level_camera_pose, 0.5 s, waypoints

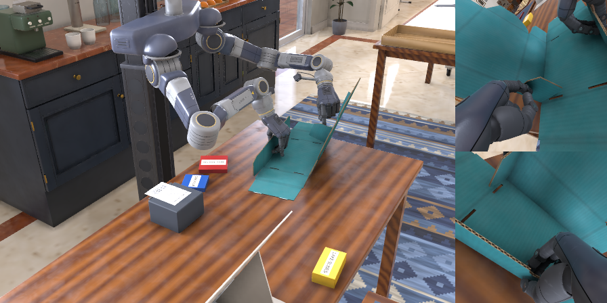R 152 810 1519, -18 98 9, 89 20 -40, 0, tips 15 36 123, 21 49 124, 4 50 124, -12 49 120, -28 87 110. L 354 778 1655, 7 98 -17, 0 17 99, 0, tips 33 -78 94, 28 -108 122, 5 -40 64, -10 -37 59, -22 -37 55. Base. Camera 1596, -1 48 88, 100 3 0
R538703630482598509589520460000t500500500i500500500m500500500r500500500l500500500 L589695664507598483500517599000t500500500i500500500m500500500r500500500l500500500 B500500500

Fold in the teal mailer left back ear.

R538704630481598508589521460000t502527488i498486493m500498499r501496498l501502500 L587699652518596478493523597000i501497499m500500501r500500501l501500500
